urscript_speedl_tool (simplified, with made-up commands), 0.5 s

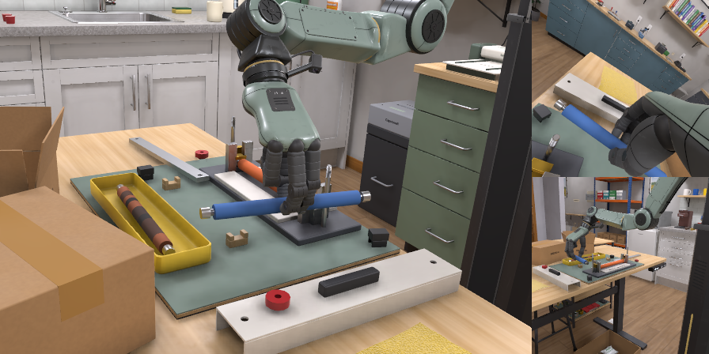R 51 320 753, 0 100 0, 34 0 -94, 15, tips 20 39 148, 31 74 150, 8 74 149, -13 50 68. Base. Camera 421, 2 36 93, 100 -5 0

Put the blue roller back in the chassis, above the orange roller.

speedl(in_tool([0.032, -0.129, -0.080, -0.01, 0.01, 1.07]), a=5)
rq_move(254)
set_thumb([0.000, 0.000, 0.000])
set_index([0.000, 0.000, 0.000])
set_middle([0.000, 0.000, 0.000])
set_ring([0.000, 0.000, 0.000])
set_base([0.000, 0.000, 0.000])
